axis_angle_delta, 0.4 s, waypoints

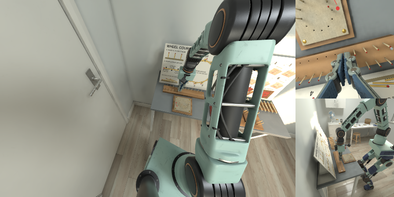R 510 175 60, 0 -1 -100, -27 96 -1, 1. Camera -19 168 648, 48 26 -84, 47 -88 0

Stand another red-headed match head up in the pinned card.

position: -0.9 -1.3 5.4; rotation: 0.01 -0.02 1.00 6.8; gripper: 0.0
